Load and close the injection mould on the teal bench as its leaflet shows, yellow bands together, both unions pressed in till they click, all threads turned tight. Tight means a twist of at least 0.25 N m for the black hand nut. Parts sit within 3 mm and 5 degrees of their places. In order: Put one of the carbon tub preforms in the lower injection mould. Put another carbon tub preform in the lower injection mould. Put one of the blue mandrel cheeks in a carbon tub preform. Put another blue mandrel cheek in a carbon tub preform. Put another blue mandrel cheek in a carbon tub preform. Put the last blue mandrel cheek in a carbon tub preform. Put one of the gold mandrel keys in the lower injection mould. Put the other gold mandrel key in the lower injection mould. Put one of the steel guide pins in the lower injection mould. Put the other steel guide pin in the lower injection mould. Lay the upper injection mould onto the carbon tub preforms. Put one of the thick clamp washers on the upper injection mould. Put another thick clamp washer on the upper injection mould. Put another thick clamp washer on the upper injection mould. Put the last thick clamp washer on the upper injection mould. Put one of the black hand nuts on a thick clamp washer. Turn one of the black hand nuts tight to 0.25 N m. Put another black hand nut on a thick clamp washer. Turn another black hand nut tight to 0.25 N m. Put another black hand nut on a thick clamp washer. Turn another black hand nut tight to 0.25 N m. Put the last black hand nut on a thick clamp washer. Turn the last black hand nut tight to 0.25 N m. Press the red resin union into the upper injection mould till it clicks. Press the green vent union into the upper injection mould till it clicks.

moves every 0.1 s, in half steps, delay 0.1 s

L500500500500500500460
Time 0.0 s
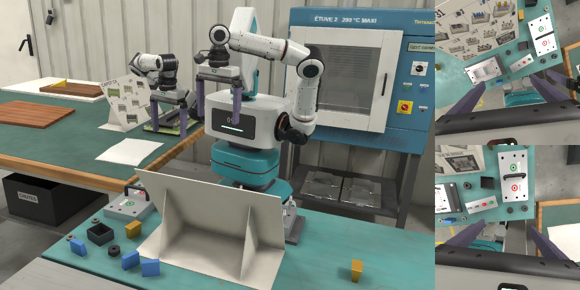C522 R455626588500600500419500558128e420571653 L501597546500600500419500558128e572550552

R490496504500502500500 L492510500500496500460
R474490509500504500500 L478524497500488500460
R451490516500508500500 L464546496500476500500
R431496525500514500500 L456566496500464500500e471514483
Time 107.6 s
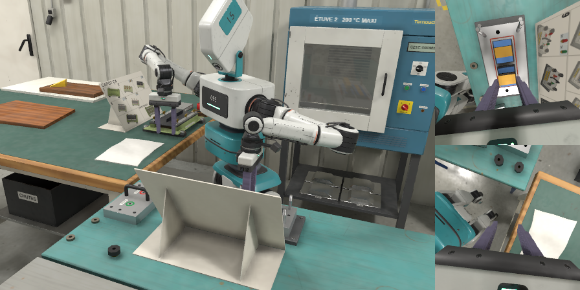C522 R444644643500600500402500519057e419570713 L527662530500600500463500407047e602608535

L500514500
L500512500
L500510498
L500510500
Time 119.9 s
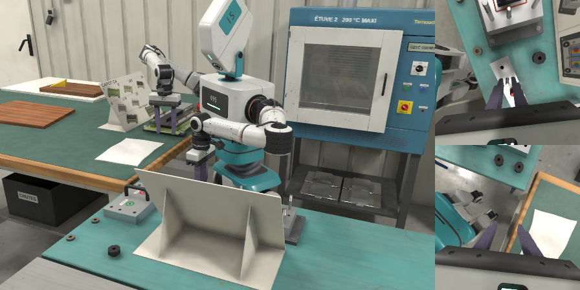C522 R444644643500600500402500519057e419570713 L486672561500600500453500412012e546602515

hold
L500492500
L500476500
L502456498
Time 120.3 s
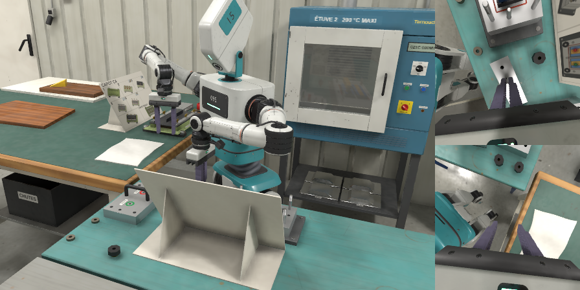C522 R444644643500600500402500519057e419570713 L486670561500600500453500412009e546602515

L504438496500498500500
L513426485e526468501
L530422465500498500500
L549434446
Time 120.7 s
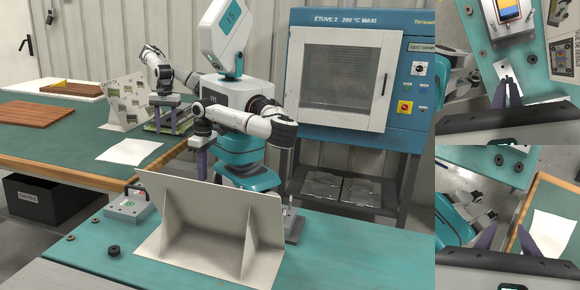C522 R444644643500600500402500519057e419570713 L488656558499600500454500411009e549597515

L561456431500498498500
L570478423500496498500
L574492422500496498500
L580498424498496498500
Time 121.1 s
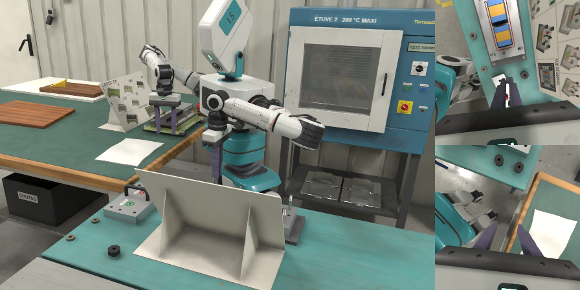C522 R444644643500600500402500519057e419570713 L502648543499600501456500410009e568598517

L586502430498496498500
L591502440498496498500
L597500449498496498500
L600500459498496498500
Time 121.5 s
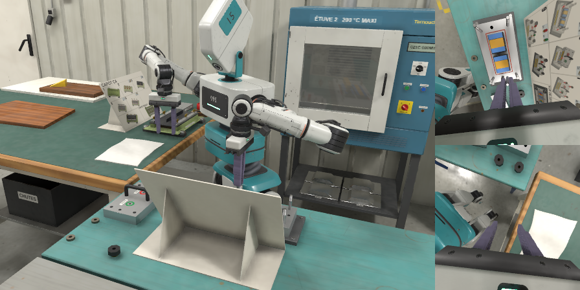C522 R444644643500600500402500519057e419570713 L521648529499600500458500409009e590604526

L604502467500496498500
L605506475500496498500e580512580
L605510479e578494590
L599520483498498498500e567474593
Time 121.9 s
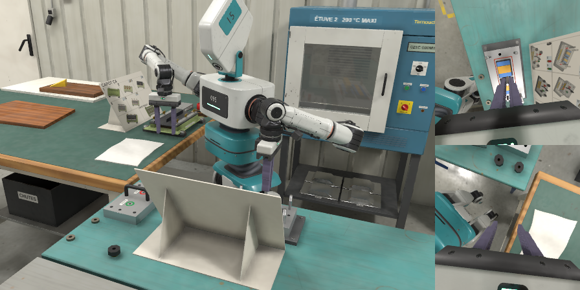C522 R444644643500600500402500519057e419570713 L544648522499600501461500408009e608610542

L585536486e554458593
L559544489500498498500e537454570
L530540493500498500500e516470539
L510530496e507486518
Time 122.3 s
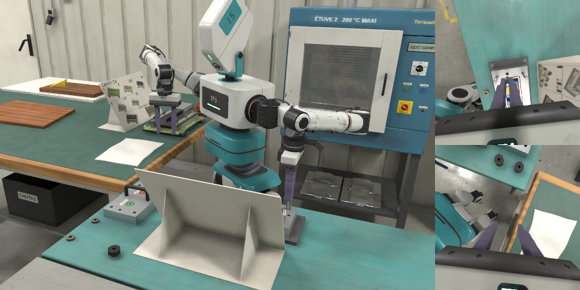C522 R445644643500600500402500519057e419570713 L560656520500600501462501407009e620602560

Le502496506
hold
hold
hold
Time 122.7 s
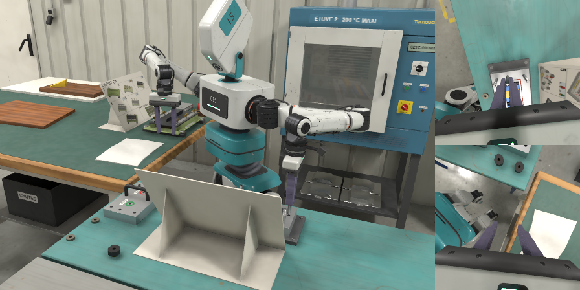C522 R445644643500600500402500519057e419571713 L560659519500600500462500407009e621600563

L500504500
L500508502498500498500
L500516502
L500526500
L500530498
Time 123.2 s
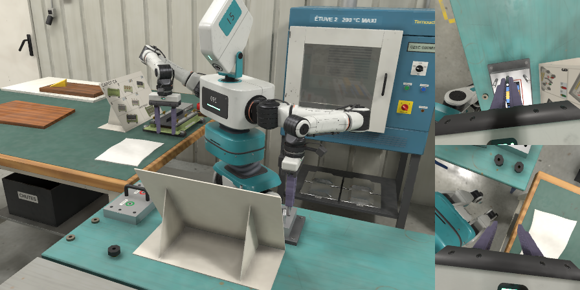C522 R444644643500600500402500519057e419571713 L560661520501600500462500407009e621600563

L500530500
L500526500
L500520502
L500510500
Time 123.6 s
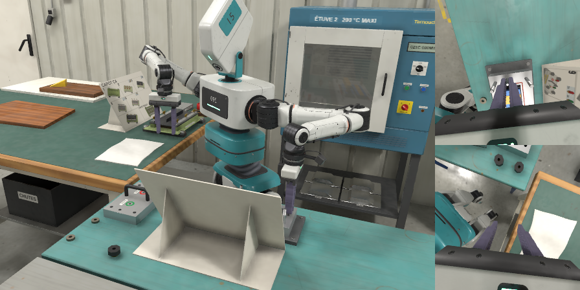C522 R445644643500600500402500519057e419571713 L560667519501600500462500407009e621600563

L500504500
hold
hold
L500500500500500500510
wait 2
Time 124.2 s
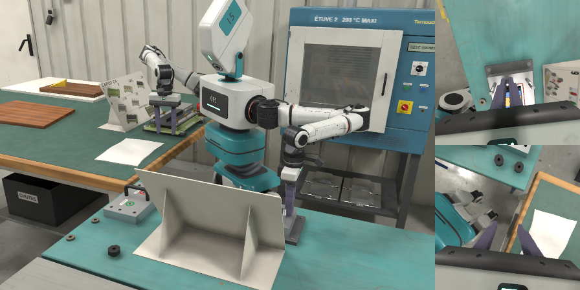C522 R444644643500600500402500519057e419571713 L560669519501600499462500407009e621600563

hold
hold
hold
L500492500e502510500
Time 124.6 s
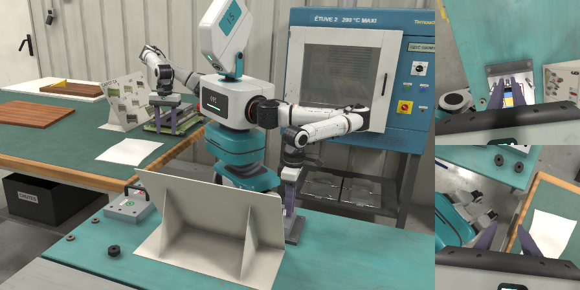C522 R445644643500600500402500519057e419571713 L560669519501600499462500407019e621600563

L500478500
L490464504
L471454513
L447452521
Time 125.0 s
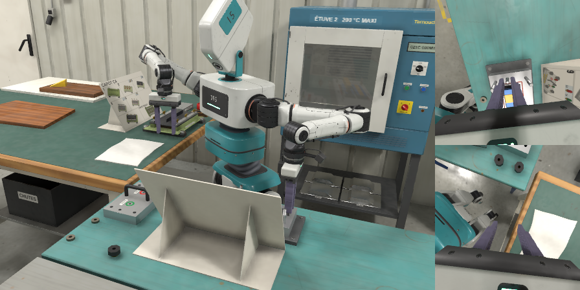C522 R445644643500600500402500519057e419570713 L559664520501600499462500407019e621601563

L424458530
R492494506500504500500 L410464538
R477482515500510500500 L404468539e438506409
R459474528500522500500 L402470541502500502500e425512406
